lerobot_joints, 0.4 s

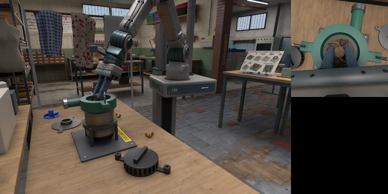R joints 47 35 -6 103 -17 14 28, 428 -499 185, 21 -45 -87, -90 -44 1, 24. Torso joints 532. Base. Camera 1102 -508 355, -93 26 -27, 28 96 -1
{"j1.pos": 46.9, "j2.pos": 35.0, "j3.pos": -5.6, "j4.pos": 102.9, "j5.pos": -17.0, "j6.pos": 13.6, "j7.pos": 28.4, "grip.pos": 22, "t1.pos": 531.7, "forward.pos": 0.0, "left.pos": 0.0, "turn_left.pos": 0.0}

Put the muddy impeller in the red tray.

{"j1.pos": 47.5, "j2.pos": 33.2, "j3.pos": -4.8, "j4.pos": 102.7, "j5.pos": -16.6, "j6.pos": 15.5, "j7.pos": 27.7, "grip.pos": 0, "t1.pos": 531.9, "forward.pos": 0.0, "left.pos": 0.0, "turn_left.pos": 0.0}
